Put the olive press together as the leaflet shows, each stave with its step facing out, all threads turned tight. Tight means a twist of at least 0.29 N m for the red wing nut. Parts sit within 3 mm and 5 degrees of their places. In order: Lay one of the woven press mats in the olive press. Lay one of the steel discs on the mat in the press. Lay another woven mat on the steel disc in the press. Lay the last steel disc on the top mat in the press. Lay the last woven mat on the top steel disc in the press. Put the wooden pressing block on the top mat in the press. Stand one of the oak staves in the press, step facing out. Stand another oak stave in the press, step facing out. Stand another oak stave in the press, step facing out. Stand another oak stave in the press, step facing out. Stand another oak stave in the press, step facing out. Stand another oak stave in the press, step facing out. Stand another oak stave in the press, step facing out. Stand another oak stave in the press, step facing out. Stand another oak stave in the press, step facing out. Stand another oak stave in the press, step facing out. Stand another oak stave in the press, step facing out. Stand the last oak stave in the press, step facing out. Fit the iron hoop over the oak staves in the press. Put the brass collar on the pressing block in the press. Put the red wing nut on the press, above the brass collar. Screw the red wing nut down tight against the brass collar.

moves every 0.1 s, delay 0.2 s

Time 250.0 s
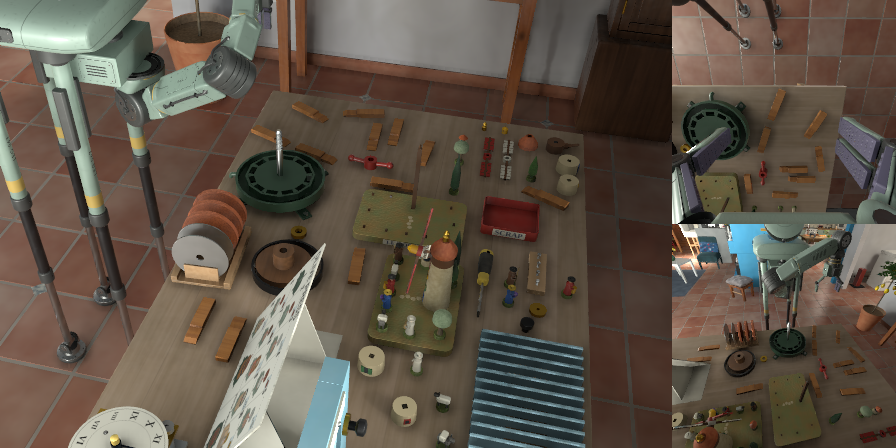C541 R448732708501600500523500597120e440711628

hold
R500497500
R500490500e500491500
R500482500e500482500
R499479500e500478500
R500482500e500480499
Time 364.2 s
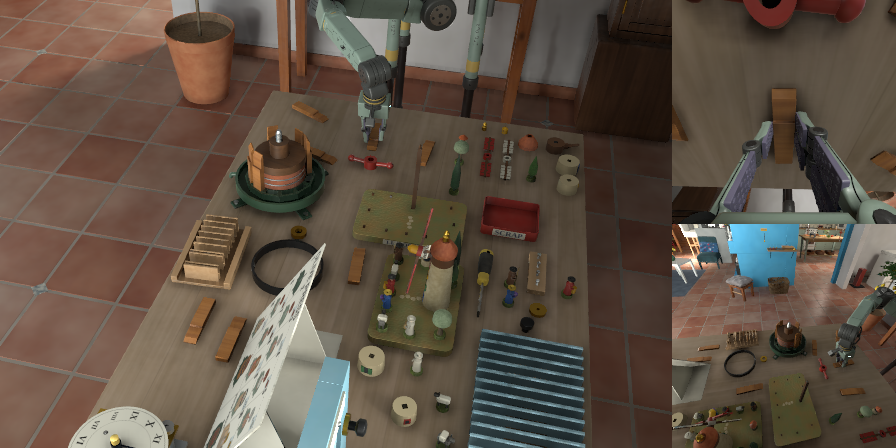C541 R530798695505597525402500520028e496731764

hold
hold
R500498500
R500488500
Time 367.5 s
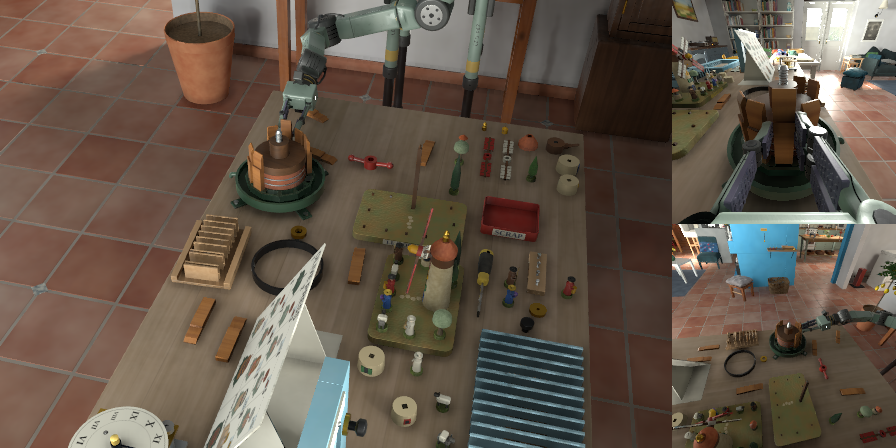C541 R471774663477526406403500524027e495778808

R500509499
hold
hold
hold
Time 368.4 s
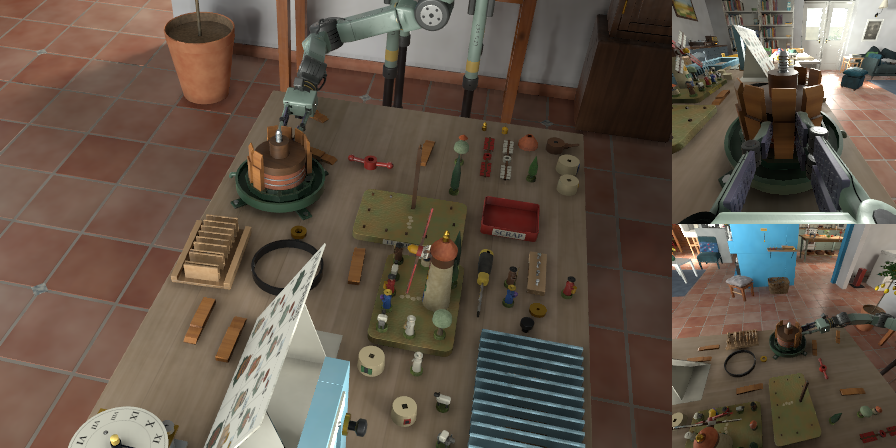C541 R471778663477526406403500524032e496781809

R501498506
R503494512e501493513
R505489520502500500500
R506486525506499501504
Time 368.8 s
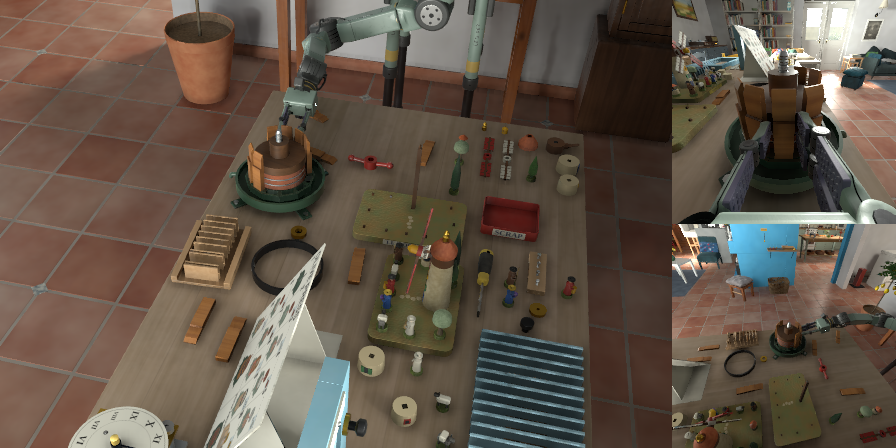C541 R472778664477526406403500524032e496781809

R505490525517498504500
R503494522527496507500
R504499523533493508500
R505504525534490508500
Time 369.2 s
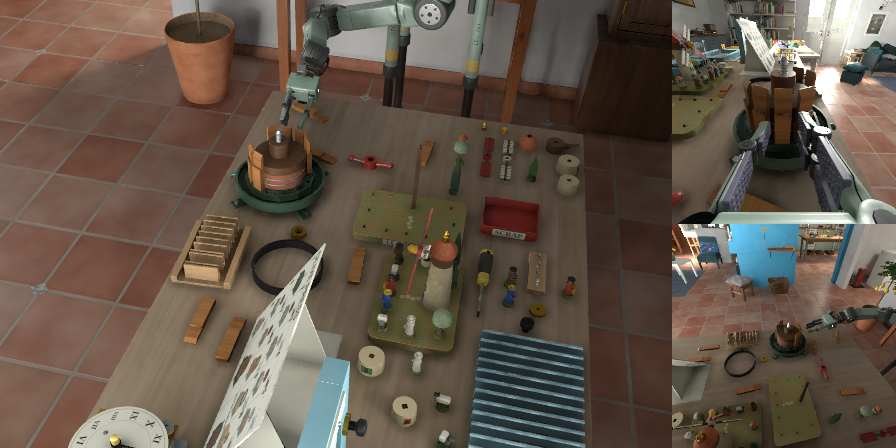C541 R474773674477535409403495523036e495769818

R506507530534487508500
R508508535533484507500
R512508540532482505500
R514509544531481504500
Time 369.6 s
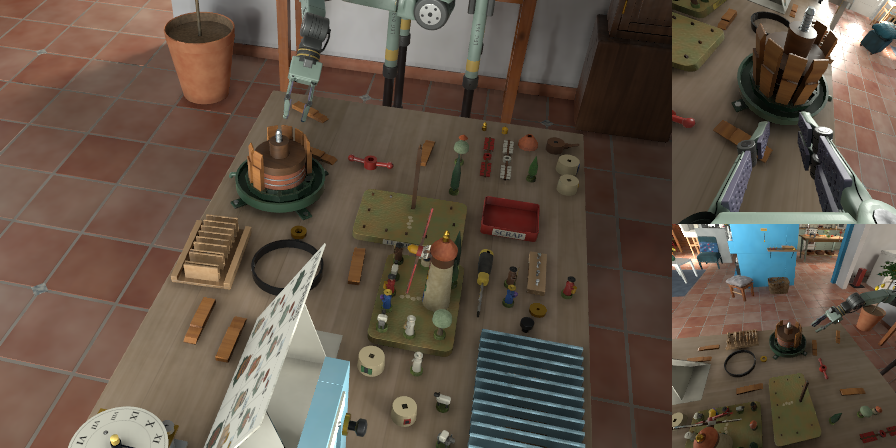C541 R475774685480572433403474501036e492737816

R515510547530480503500
R516512549530479503500
R515515548531479503500
R513519544531480504500e499493486
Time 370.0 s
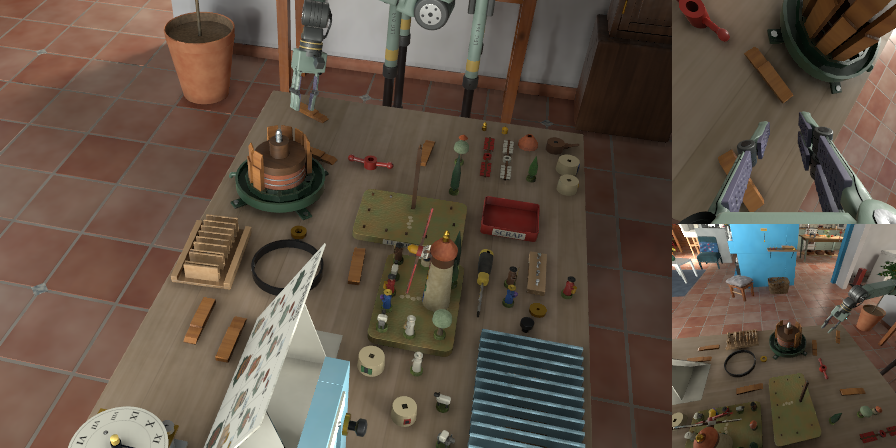C541 R481778704487594467411475463036e495724814

R510521536527483504500e495506485
R507523528522486504500e495506485
R504523517514491503500
R502521507507496501500
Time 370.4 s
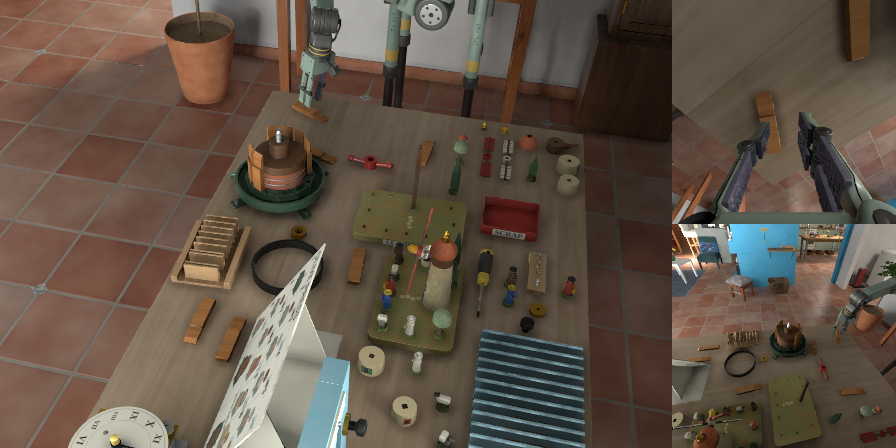C541 R486787725484598509429495430036e495720809

R501513502
R500505500
hold
hold
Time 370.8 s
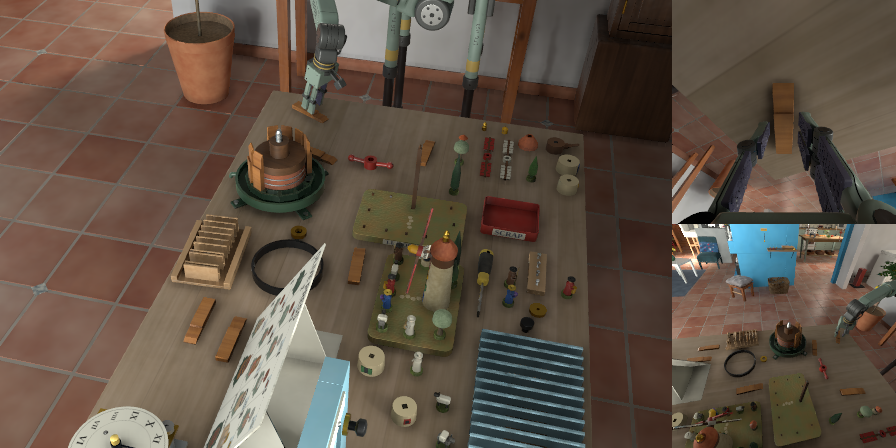C541 R487794728481597517433500426036e494722807

R501509500500499500500
R501516500500499500481
R501512500500499500500
hold
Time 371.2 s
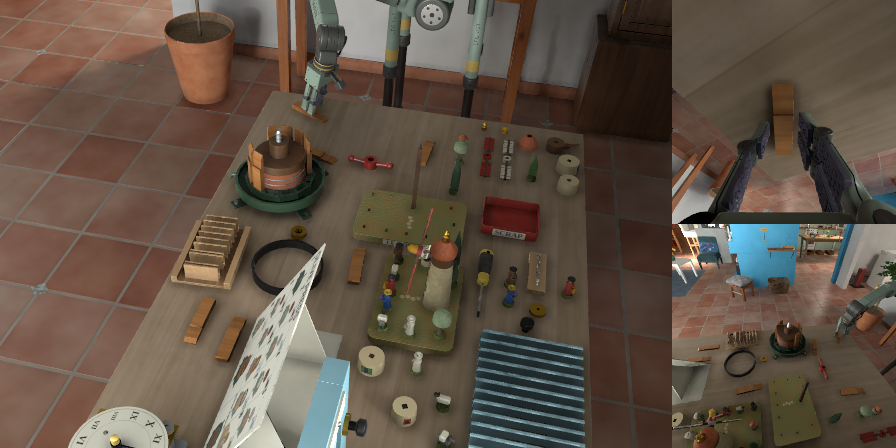C541 R487796728481597517434500425036e493723806

hold
hold
hold
hold
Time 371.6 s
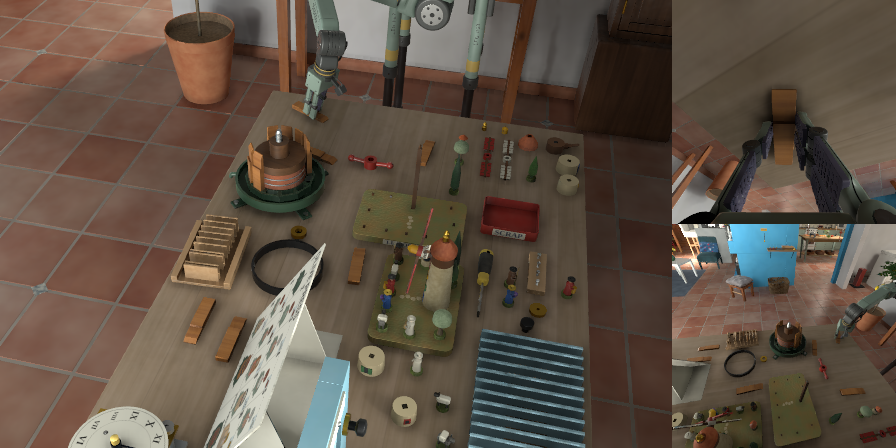C541 R487798728481597517434500425028e493724806

hold
R500498500
R500487500
R499475500
